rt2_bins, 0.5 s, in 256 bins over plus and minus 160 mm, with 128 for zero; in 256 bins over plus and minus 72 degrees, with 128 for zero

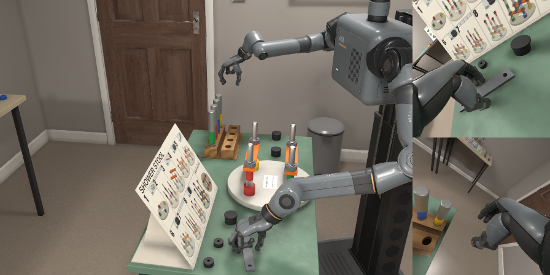R 430 -522 234, 0 -1 -100, 86 -51 0, 49, tips 17 14 124, 26 79 124, 6 80 125, -13 41 67. L 549 336 18, 2 -1 -100, -99 13 -2, 43, tips 17 -17 123, 26 -77 125, 6 -77 125, -13 -40 67. Base. Camera 800 1314 916, -12 -88 -46, -99 15 -3

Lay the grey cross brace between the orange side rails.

0 128 128 128 128 128 128 125 128 128 128 128 128 128 128 128 128 128 128 128 128 129 126 128 128 128 146 128 126 128 127 130 128 128 130 128 128 128 128 128 128 128
